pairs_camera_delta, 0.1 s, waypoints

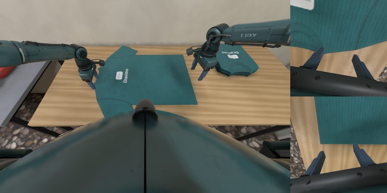R 282 -129 604, 0 55 83, -23 -81 54, 74. L -305 -88 676, 0 54 84, 0 84 -54, 74. Base. Head 0 57. Camera 1416, 0 -54 -84

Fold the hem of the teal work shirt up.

R: position x=+12 y=+32 z=+54 rotation rx=+0.1 ry=+5.8 rz=+8.9 | L: position x=+0 y=+5 z=+7 rotation rx=-0.2 ry=-0.1 rz=-0.5 | base forward=+0 left=+0 turn_left=+0.0 | head pan=+0.0 tilt=-0.1
